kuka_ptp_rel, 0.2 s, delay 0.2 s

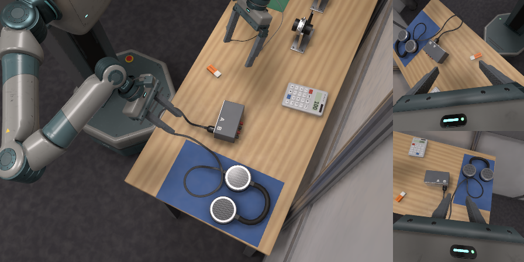R joints 79 60 -66 134 -116 89 -116, 583 -274 193, 56 7 -83, 10 -99 -1, 47. L joints 88 31 -80 86 -71 79 -71, 647 58 169, -12 -47 -87, -82 54 -18, 128. Torso joints 643. Camera 924 -606 1213, -24 30 -92, 88 46 -8

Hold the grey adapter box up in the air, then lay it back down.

R: PTP_REL {A1 -1.57, A2 -2.46, A3 -1.13, A4 1.89, A5 -6.43, A6 0.72, A7 2.89}
L: PTP_REL {A1 -1.95, A2 0.19, A3 0.00, A4 0.77, A5 -1.09, A6 -4.91, A7 6.56}
